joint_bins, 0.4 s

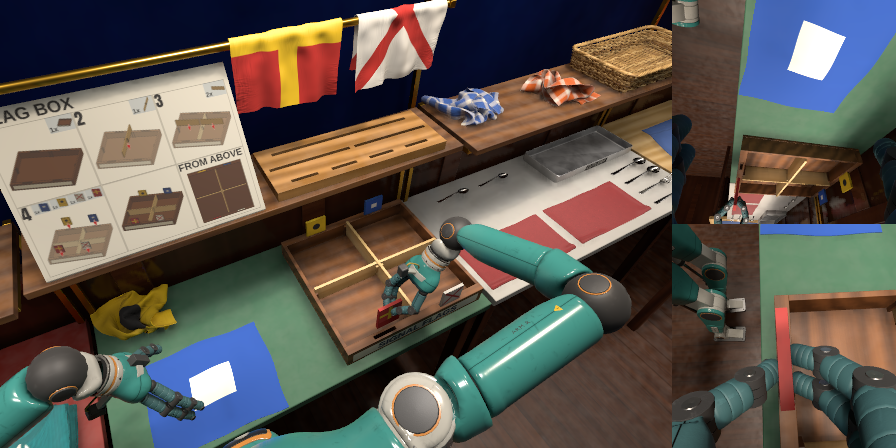R joints 107 118 -111 109 137 -66 -6, 336 -410 947, 3 55 -83, 100 -2 3, 2, tips 0 -9 145, 12 9 146, -12 9 146. L joints 70 59 -27 136 91 -88 -82, 360 76 1024, 15 -49 -86, 98 21 5, 126, tips 0 75 145, 12 -74 147, -12 -74 147. Torso joints 451. Base. Camera -85 -11 1795, 61 -35 -71, -48 -88 2

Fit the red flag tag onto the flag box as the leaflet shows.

116 118 116 125 133 149 112 0 128 128 128 128 128 128 128 128 128 128 128 128 128 128 128 128 255 128 128 128 128 128 128 128 128 128 128 128 128 128
